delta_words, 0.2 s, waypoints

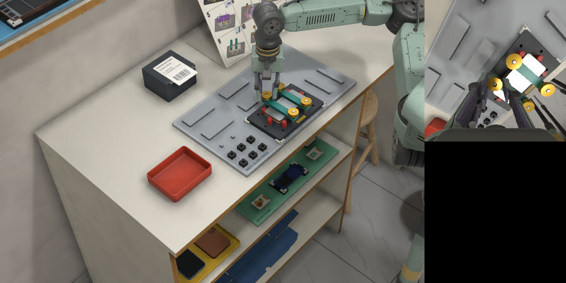R 97 1148 1247, 0 100 0, 99 0 -11, 27. Base. Camera 2080, -4 73 68, 100 5 0

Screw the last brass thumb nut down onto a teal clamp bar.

R cw 31 close 6 B500500500
